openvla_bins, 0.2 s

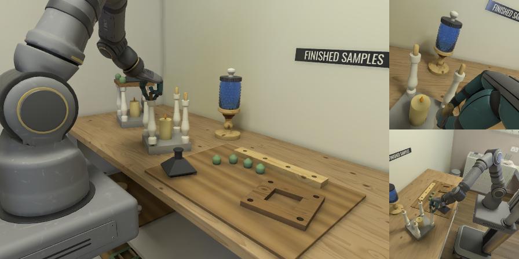R -138 -105 929, -10 73 68, 98 -4 19, 5, tips 13 25 105, 13 49 105, 6 36 60. Base. Camera 1199, 2 -95 -30

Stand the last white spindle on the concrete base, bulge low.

128 135 130 128 128 128 6 128 128 128 128 128 128 128 128 128 128 128 128
